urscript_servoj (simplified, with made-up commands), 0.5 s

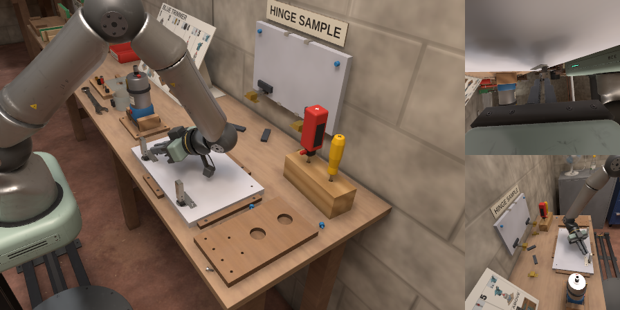R joints 31 41 12 113 30 82 22, 378 4 60, -45 78 -44, -87 -50 0, 8. Torso joints 451. Camera 90 -778 624, 46 67 -58, 83 -56 1
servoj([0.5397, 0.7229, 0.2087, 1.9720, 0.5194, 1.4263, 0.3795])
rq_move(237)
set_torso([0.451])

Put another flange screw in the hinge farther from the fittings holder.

servoj([0.5565, 0.7869, 0.2160, 1.9606, 0.5313, 1.4696, 0.3557])
rq_move(255)
